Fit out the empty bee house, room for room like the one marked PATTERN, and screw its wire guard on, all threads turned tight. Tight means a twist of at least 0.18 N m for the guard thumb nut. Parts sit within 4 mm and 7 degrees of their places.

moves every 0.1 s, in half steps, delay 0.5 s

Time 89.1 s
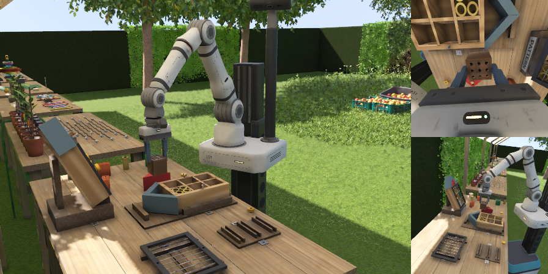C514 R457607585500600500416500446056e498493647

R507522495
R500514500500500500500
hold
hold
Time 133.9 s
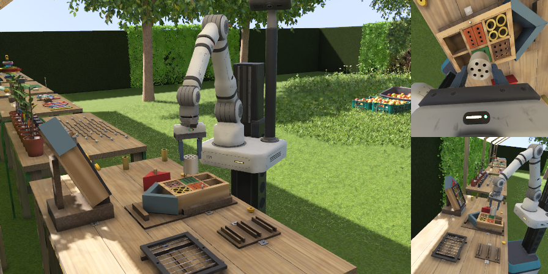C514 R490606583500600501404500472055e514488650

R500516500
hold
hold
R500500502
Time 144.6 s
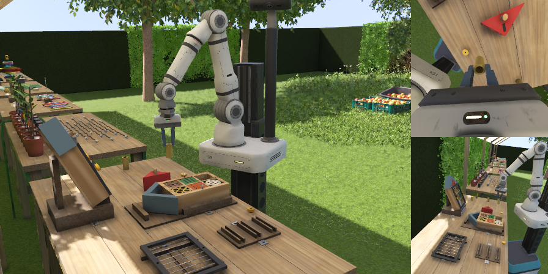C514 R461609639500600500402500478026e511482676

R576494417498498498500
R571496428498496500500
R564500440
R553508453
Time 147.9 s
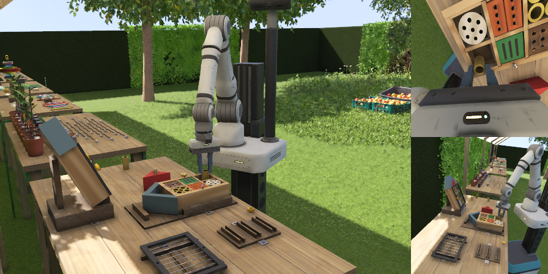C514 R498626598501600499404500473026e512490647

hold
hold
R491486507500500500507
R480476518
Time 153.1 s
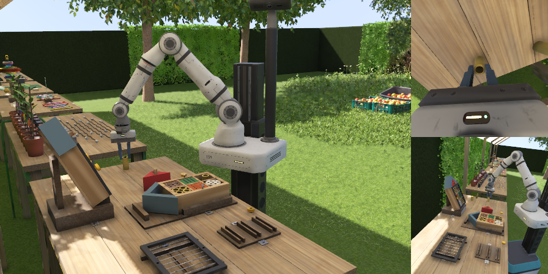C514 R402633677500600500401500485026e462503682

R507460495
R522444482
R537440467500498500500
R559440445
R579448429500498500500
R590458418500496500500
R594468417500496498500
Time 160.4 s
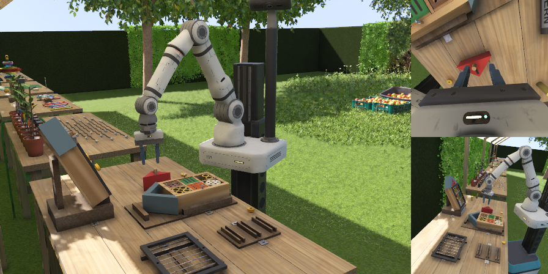C514 R436618614501600499402501479045e484495656

R378502541500504502500
R384502539500504502500
R396502534
R411504530
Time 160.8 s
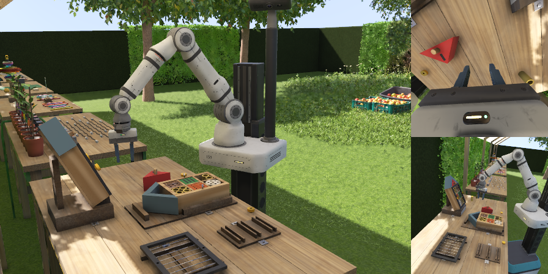C514 R409618623501600500402501481045e469503658

R427512523500502502500
R446518519
R469524509
R487524505
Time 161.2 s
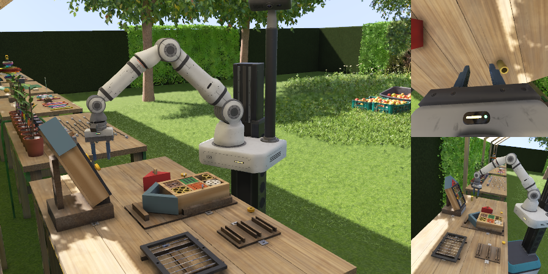C514 R383618631501600500401500484045e455514661

R498516502
hold
hold
hold
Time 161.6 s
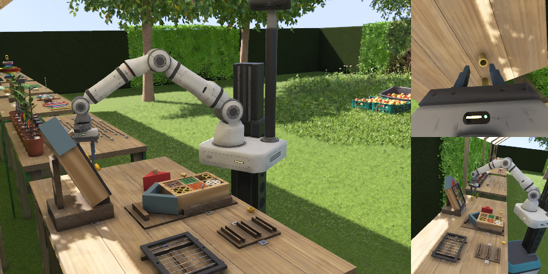C514 R368622636500600500401500485045e447523662

hold
hold
hold
R500518500
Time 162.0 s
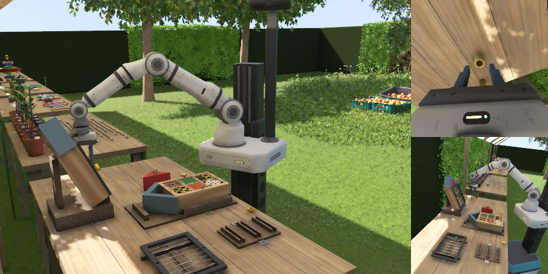C514 R368624636500600500401500485045e447524662

R500534500
R500538500
R500530500
R500518500
R500510500
hold
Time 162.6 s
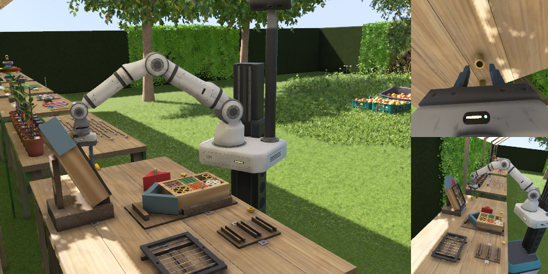C514 R368629636500600500401500485045e446525662

hold
R500500500500500500460
R500500500500500500460
R500500500500500500460
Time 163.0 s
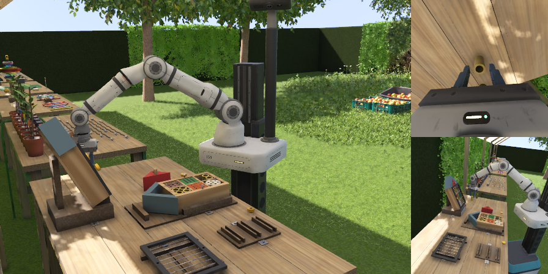C514 R368632636500600500401500485045e444527662

R500500500500500500467
hold
hold
hold
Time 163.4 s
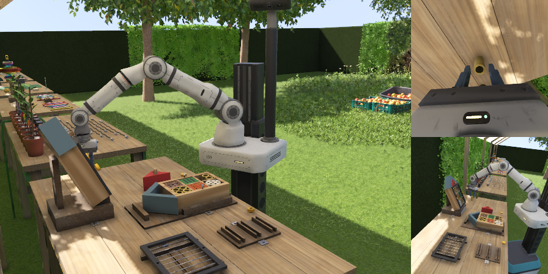C514 R368632636500600500401500485033e444527662

hold
R502482500
R506462499
R519442494
R533436487
R560434478500498498500
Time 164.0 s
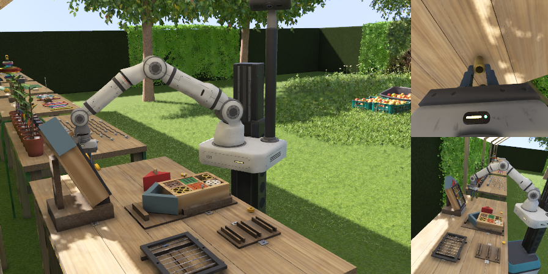C514 R368632636500600500401500485027e444528661

R587438470
R604448462500498500500
R610460460500496500500
R612470458500496498500
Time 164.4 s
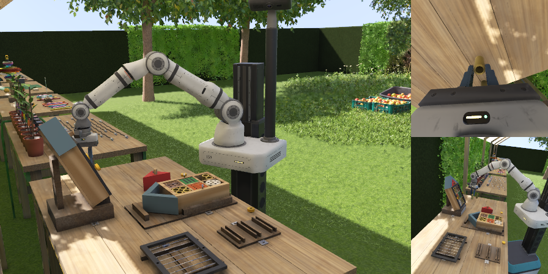C514 R372622635499600500401499485027e450520662

R614476459500496498500
R616482459
R616488459500496498500
R616492459500496498500
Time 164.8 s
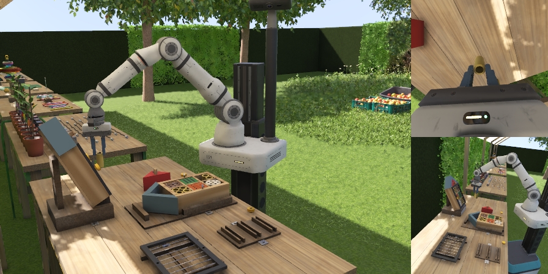C514 R392611628499600500401499483027e465505661

R617492457500496500500
R617494457498496500500
R617496457498496498500
R617498457500496498500
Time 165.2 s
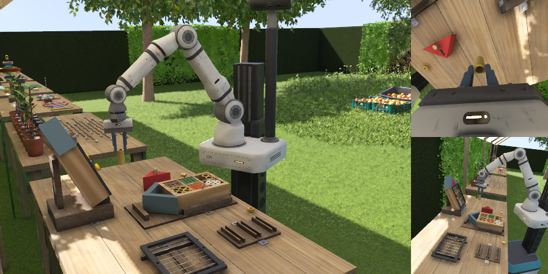C514 R417607619500600500402500480027e481495659

R617498457500496498500
R617498457500496498500
R614498459498496500500
R608496460
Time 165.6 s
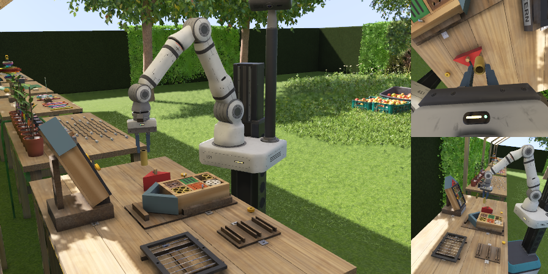C514 R446606609500600500403500477027e495489659

R602496463500498498500
R590500464500498498500
R577504469500498498500
R560512478
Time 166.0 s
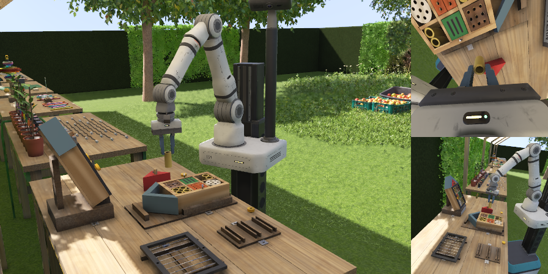C514 R471606600499600499403499474027e507486659

R542520484
R521526490
R506524497
R500514500
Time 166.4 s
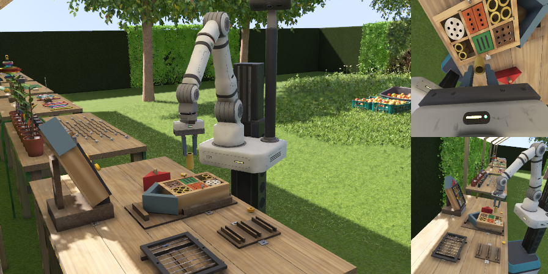C514 R489606593500600500404500473027e513485658

hold
R500500500
hold
hold
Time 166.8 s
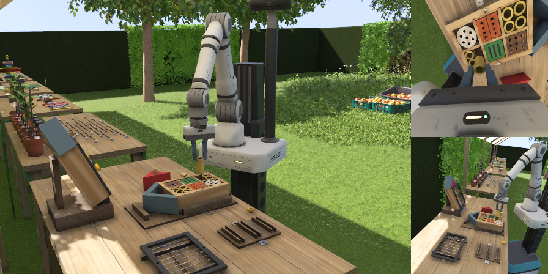C514 R493611592501600500404500473027e514486654

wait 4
R500504500
R500512500500498502500
R500520500
R500524500
R500516502
hold
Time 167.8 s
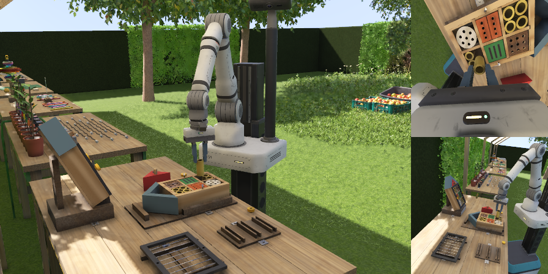C514 R493612592500600500404500473027e514487653

R502500500
hold
R500500500
hold
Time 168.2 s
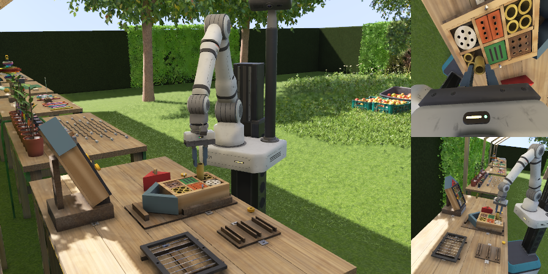C514 R493616592500600500404500472027e513488650

hold
R498498500
hold
hold
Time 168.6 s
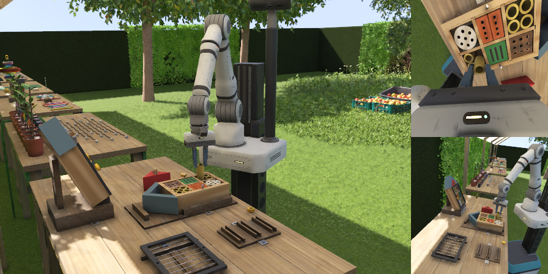C514 R493616592500600500404500472027e513488650

hold
R495522508
R489544515
R491550511
R497540506
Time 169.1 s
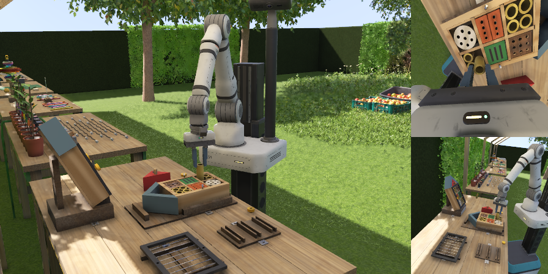C514 R493616592500600500404500472027e513488651

R500524502
R500510500500500500511
hold
hold
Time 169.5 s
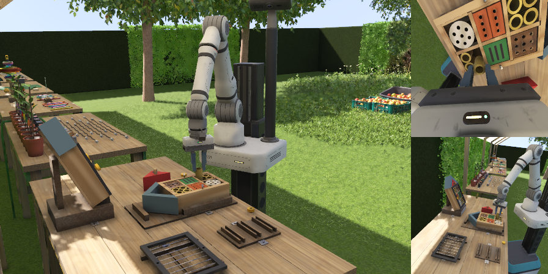C514 R491623594500600500404500472027e510490646

hold
hold
hold
R496482502500500500507
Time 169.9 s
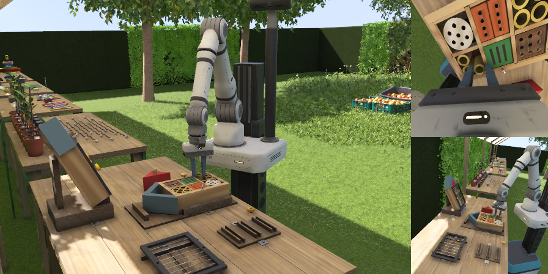C514 R491626594500600500404500472036e509491644

R487464507
R466460519500502500500
R443468533
R415482546500502500500
R398494557500502500500
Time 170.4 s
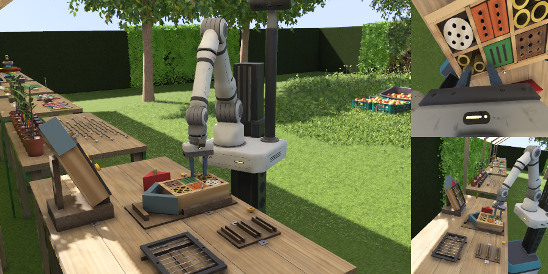C514 R491625594500600500404500472038e510491645

R390500560500504500500
R388500562
R387500564500504500500
R387500564
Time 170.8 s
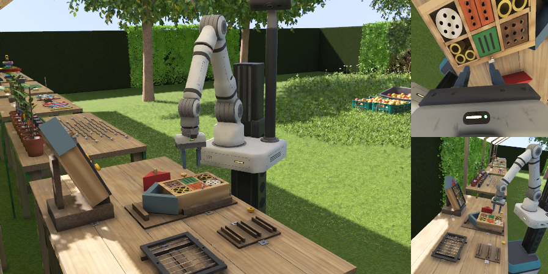C514 R479618600500600499404500473045e507488653

R386502561502504502500
R386502561502504502500
R387502564
R385500563502504500500
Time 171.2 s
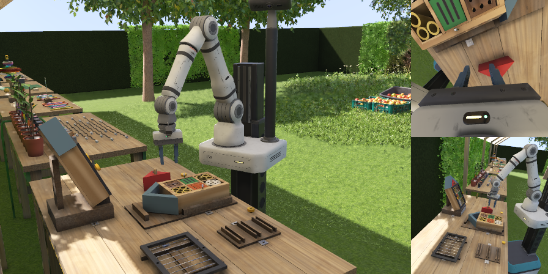C514 R456618613501600499403500476045e497489658

R386500561
R386502561500504502500
R386502561500504502500
R388500562502504502500
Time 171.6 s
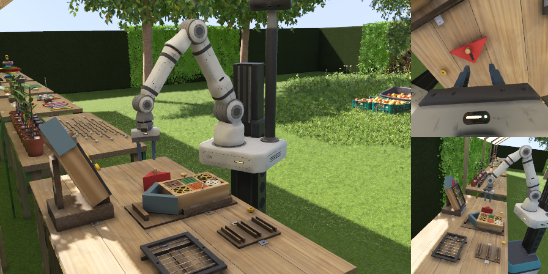C514 R428618628501600499402500478045e485492662

R388502562502504500500
R388502562
R392502560500502502500
R398500555500504502500
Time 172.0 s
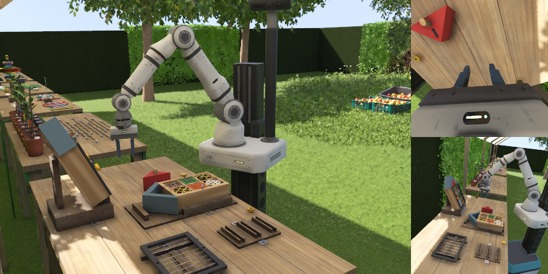C514 R407618640500600499402500481045e471499666

R411502548
R424506541
R438512534
R453518526
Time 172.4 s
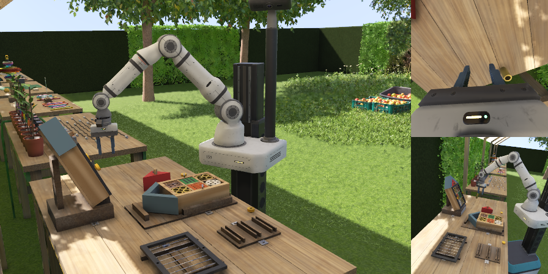C514 R383618653501600500401501483045e458508671

R475524514
R490524503
R498514500
R500506500500502500500
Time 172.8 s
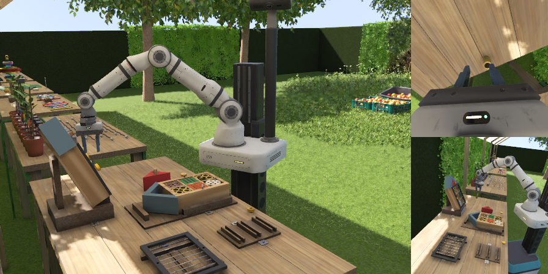C514 R366619662500600500401500484045e447519675

hold
hold
hold
hold
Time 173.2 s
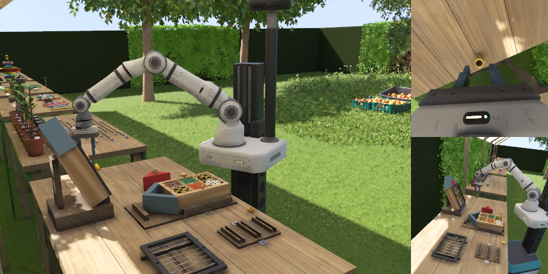C514 R363624664500600500401500484045e444523676

R502500500
hold
hold
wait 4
R500516500
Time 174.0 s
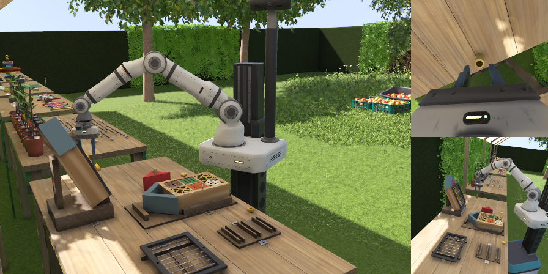C514 R363624664500600500401500485045e444523676

R502534500
R502538500
R500530500
R500518502
R500510502
hold
R500500500
